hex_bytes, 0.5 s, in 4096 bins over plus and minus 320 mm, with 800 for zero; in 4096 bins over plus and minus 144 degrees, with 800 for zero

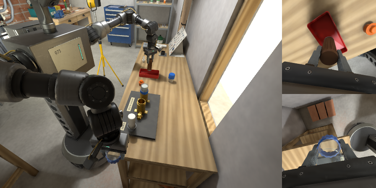R -83 476 202, 0 100 0, -99 0 16, 58. L 103 544 1069, 0 100 0, -78 0 -62, 41. Base. Camera 692, 2 66 75, 100 -4 0

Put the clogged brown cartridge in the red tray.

8008008008008008009337FD802841800800800AE9800800800
